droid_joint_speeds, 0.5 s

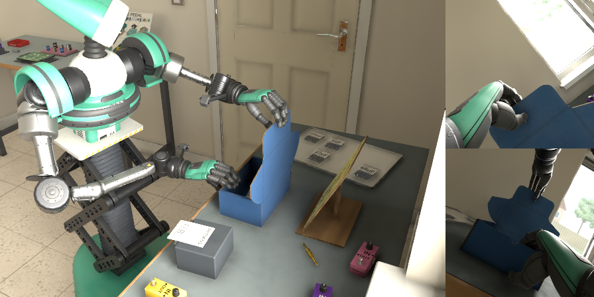R joints 45 28 -73 108 -38 -52 90, 540 66 851, 66 33 -67, 68 13 73, 52, tips 15 14 124, 21 81 125, 4 80 125, -12 81 122, -28 83 109. L joints 66 36 -49 108 1 -64 58, 673 114 1074, 72 -2 -70, -70 1 -72, 11, tips 15 -34 125, 21 -61 125, 4 -58 125, -12 -59 122, -28 -59 110. Torso joints 212. Base. Camera 1227 -772 1598, -56 66 -49, 78 63 -4

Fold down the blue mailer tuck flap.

[0.00, 0.00, 0.00, 0.00, 0.00, 0.00, 0.00, 0.46, 0.000, 0.000, 0.000, 0.000, 0.000, 0.000, 0.000, 0.000, 0.000, 0.000, 0.000, 0.000, 0.000, 0.000, 0.000, -0.08, 0.04, -0.01, 0.15, -0.12, -0.05, 0.08, 0.99, 0.001, -0.013, -0.005, 0.000, 0.004, -0.002, 0.000, 0.006, -0.003, 0.000, 0.009, 0.000, -0.001, -0.006, -0.002, 0.000, 0.000, 0.000, 0.000]
